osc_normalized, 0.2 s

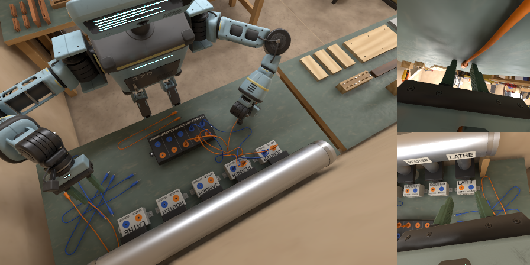R 528 -356 291, 61 10 -78, 16 -99 0, 46. L 368 445 15, -25 76 -60, -95 -32 0, 29. Base. Camera 725 -95 935, -34 19 -92, 45 89 2

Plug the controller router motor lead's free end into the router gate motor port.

[0.000, 0.000, 0.000, 0.000, 0.000, 0.000, 0.16, -0.003, -0.001, -0.001, -0.001, -0.012, 0.003, 0.99, 0.000, 0.000, 0.000]
